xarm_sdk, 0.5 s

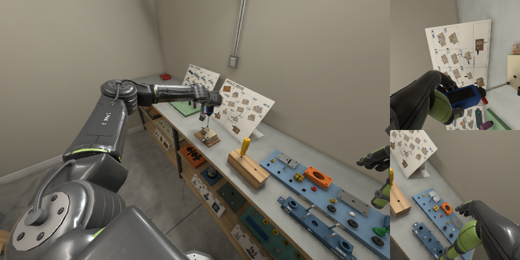R 456 -192 315, 0 0 -100, 100 0 0, 96, tips 15 -12 123, 21 106 124, 4 106 125, -13 107 122, -28 104 102. L 699 368 225, 56 56 -61, -68 73 5, 36, tips 14 -20 124, 21 -70 125, 5 -71 125, -12 -70 122, -27 -70 109. Base. Head 36 40. Camera 92 49 599, 62 45 -64, 58 -81 0
right.set_servo_cartesian([455.7, -192.4, 314.7, -179.9, 0.0, 90.0])
right.set_gripper_position(850)
right.move_thumb(15.0, -12.0, 123.1)
right.move_index(21.1, 105.7, 124.2)
right.move_middle(4.0, 106.3, 125.3)
right.move_ring(-12.5, 106.7, 121.6)
right.move_little(-28.1, 104.4, 102.2)
left.set_servo_cartesian([699.4, 368.3, 224.8, 175.0, 52.6, -141.2])
left.set_gripper_position(316)
left.move_thumb(13.6, -19.9, 124.0)
left.move_index(21.3, -70.5, 125.1)
left.move_middle(4.9, -70.6, 124.8)
left.move_ring(-12.5, -70.3, 122.0)
left.move_little(-27.2, -69.7, 109.2)
base.move(0.0, 0.0, 0.0)
head.move(35.5, 39.9)

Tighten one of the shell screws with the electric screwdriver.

right.set_servo_cartesian([456.5, -192.5, 314.3, -179.8, -0.1, 90.0])
right.move_thumb(14.9, -12.0, 123.1)
left.set_servo_cartesian([699.0, 369.3, 215.7, 174.5, 52.2, -141.5])
left.set_gripper_position(186)
left.move_thumb(15.3, -60.8, 109.0)
left.move_index(20.0, -48.7, 118.5)
left.move_middle(5.2, -59.8, 121.0)
left.move_ring(-12.4, -63.9, 119.9)
left.move_little(-26.2, -67.8, 109.2)
head.move(35.7, 39.9)
